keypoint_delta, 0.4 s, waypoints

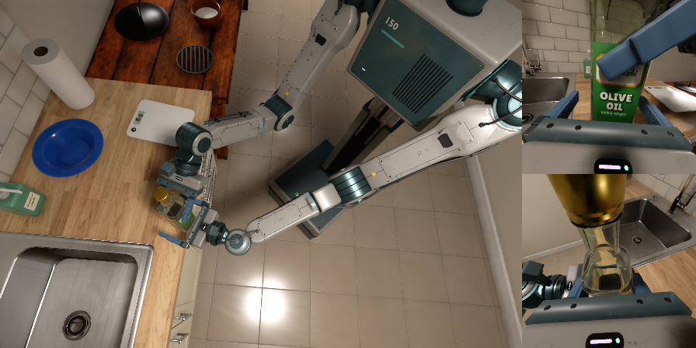R -181 733 181, -29 62 -73, -93 -1 37, 62. L -196 807 189, -92 7 38, 38 0 93, 110. Camera 934, 7 92 38, 100 -8 0

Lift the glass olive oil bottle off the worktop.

R502498500489500504508500498 L501500501478500443523499555
